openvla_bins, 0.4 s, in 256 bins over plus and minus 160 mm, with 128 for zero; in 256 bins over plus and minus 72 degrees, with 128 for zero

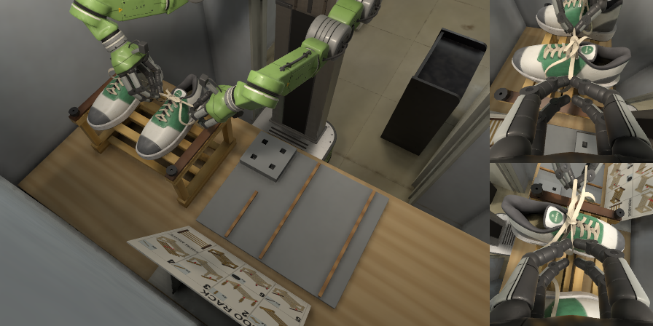R -252 -192 973, 48 71 51, -39 70 -60, 0, tips 18 -5 144, 18 10 144, -18 11 147, -18 -11 147. L -123 -138 946, -64 8 76, 41 -80 43, 0, tips 18 3 143, 18 -8 144, -18 -8 147, -18 8 146. Base. Camera 1024, -4 -49 -87

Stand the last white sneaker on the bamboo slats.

125 126 129 128 128 128 0 128 128 128 128 128 128 128 128 128 128 128 128 132 129 127 128 128 128 0 128 128 128 128 128 128 128 128 128 128 128 128 128 128 128
